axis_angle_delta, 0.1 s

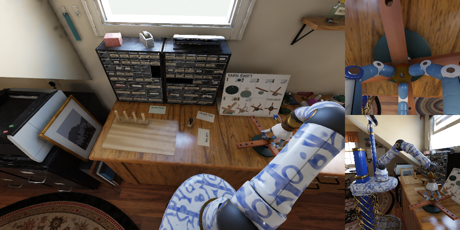R 533 -290 73, 3 0 -100, -28 -96 -1, 29, tips 0 -23 132, 21 9 133, -18 12 132. Base. Camera 13 171 785, 61 16 -78, 26 -97 0

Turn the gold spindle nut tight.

position: 0.0 0.0 0.0; gripper: 1.4; thumb: 0.0 1.1 -0.5; index: -1.6 -0.5 -0.9; middle: 1.2 -1.1 -0.9
base: 0.0 0.0 0.0
